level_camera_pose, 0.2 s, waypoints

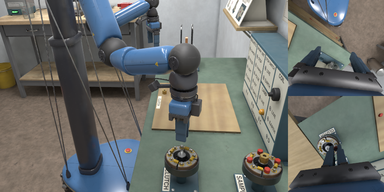R 84 443 570, 0 100 0, 39 0 92, 13. L 31 439 1408, 0 100 0, -30 0 95, 94. Base. Camera 593, -2 48 88, 100 5 0
R521611392500600500539500592013 L508610602500600500470500595094 B500500500

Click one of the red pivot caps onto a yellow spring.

R521613393500600500539500592006
